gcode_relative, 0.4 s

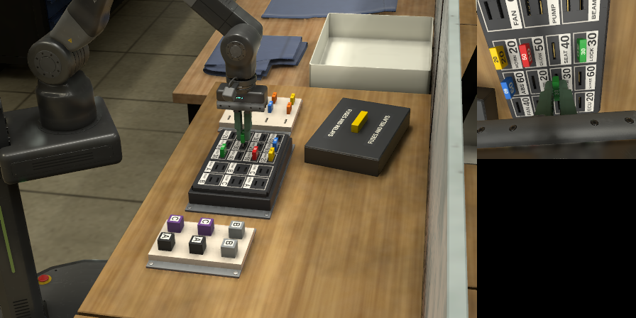R 430 -333 82, 0 0 -100, -85 53 0, 8. Base. Camera -72 -1904 963, 26 83 -50, 95 -32 -4

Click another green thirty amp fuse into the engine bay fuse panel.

G91 G1 X0.6 Y1.0 Z-0.1 A0.0 B0.0 C0.0 S0.0
